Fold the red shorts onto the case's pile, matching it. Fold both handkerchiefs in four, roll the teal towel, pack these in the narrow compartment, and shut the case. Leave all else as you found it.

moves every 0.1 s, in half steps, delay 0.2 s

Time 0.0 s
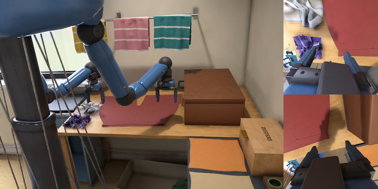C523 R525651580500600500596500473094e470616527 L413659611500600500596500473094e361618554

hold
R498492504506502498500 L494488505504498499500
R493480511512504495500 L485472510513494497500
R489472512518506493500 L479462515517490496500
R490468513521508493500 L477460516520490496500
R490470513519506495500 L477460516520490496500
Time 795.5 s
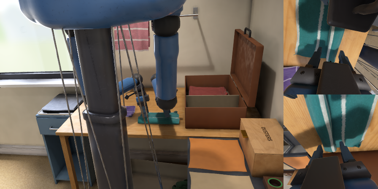C523 R527675587524596486516510598058e521620515 L493675592517598488484491402058e424621545

hold
hold
hold
hold
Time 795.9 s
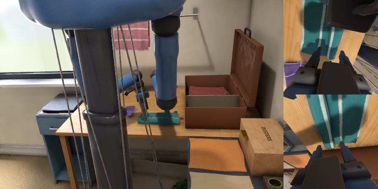C523 R527671588524596488516509598061e521620516 L493672593518598490484492402061e424621545

hold
R500500518503500500495 L504500520500500500495
R502502537503500500491 L509500539502500499491
R503502547504500499500 L510500546503500500500
R504506549504500499487 L510504546504500499486
R506508547506500501500 L511508548504500499500
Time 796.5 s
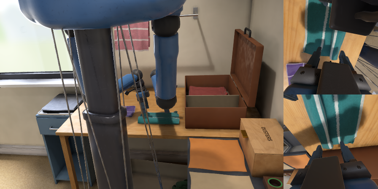C523 R528672593524596489516507599054e520619521 L494672598518598490484493401061e428621548

R509510545506500501495 L511510548504500499493
R510514544504500499500 L509514545504500499500
R510518544504500499500 L509518542504500499500
R508522538 L509522536
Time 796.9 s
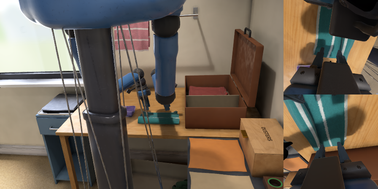C523 R529674603525597492516504599043e520617529 L496674609518598493484496401043e432620554

R506526532 L507526530
R503528526 L505528527
R504526520 L502526522
R502516512 L502514512
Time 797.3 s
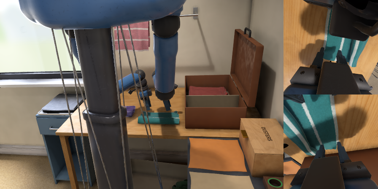C523 R531679611525597494516502599043e520615536 L498679617519598494484497401043e436618559

hold
hold
hold
L500500500
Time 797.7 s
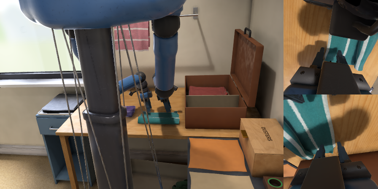C523 R531682614525597494516502599043e520614538 L498682619519598494484497401043e437618561

hold
R501504502 L500506500
R501514504 L501514502503498500500
R502520506502500499500 L500520503
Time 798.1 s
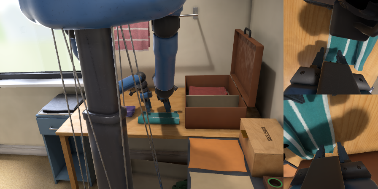C523 R531682614525597494516502599043e520614538 L498682619519598494484497401043e437618561

R502520506 L500522503
R501516504 L500516503
L501508502
hold
